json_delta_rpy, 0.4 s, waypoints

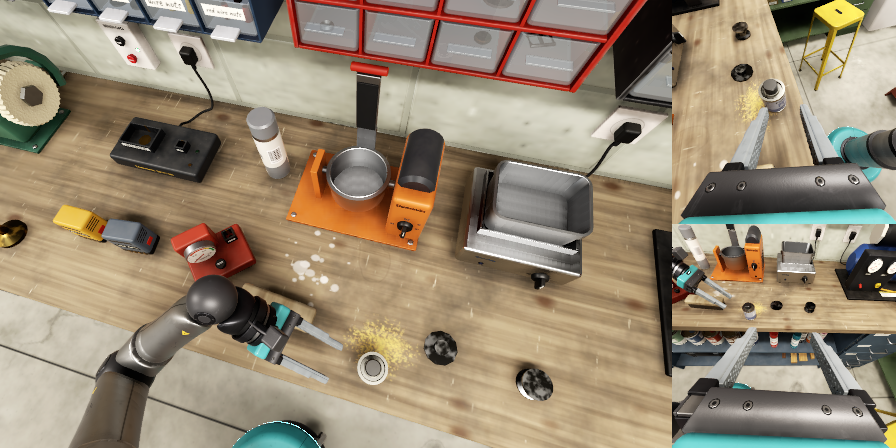R 347 -25 294, 40 73 -56, 88 -48 -1, 80. L 267 312 103, 62 -43 -65, -57 -82 0, 46. Camera 305 282 728, 2 41 -91, 99 -15 -5

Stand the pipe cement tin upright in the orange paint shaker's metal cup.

{"right": {"position": {"x": 0.4, "y": 0.0, "z": -0.2}}, "left": {"position": {"x": 64.3, "y": -17.8, "z": -18.1}, "rotation": {"roll": 0.2, "pitch": -0.2, "yaw": 5.2}}}
